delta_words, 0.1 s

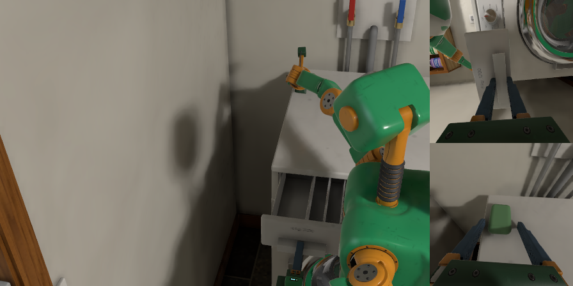R 241 958 1609, 23 58 78, 96 1 -30, 74. L 147 1072 985, 23 1 97, 0 100 -1, 24. Camera 1827, -4 59 81, 100 6 0

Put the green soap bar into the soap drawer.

R away 2 tipaway 0 L right 1 up 1 tipaway 0 close 24
